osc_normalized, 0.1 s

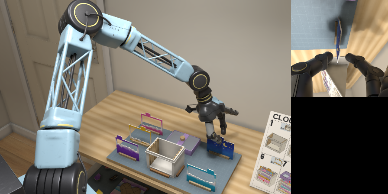R 755 0 935, 25 -30 -92, 93 33 15, 29, tips 0 -28 176, 30 123 158, 0 25 178, -30 123 158. Base. Camera -124 -613 1767, 54 66 -53, 76 -65 -4

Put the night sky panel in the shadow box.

[0.000, 0.000, -0.006, 0.000, 0.000, 0.000, 0.73, 0.000, 0.006, 0.000, 0.000, 0.000, 0.000, 0.000, -0.009, 0.000, 0.000, 0.000, 0.000, 0.000, 0.000, 0.000]
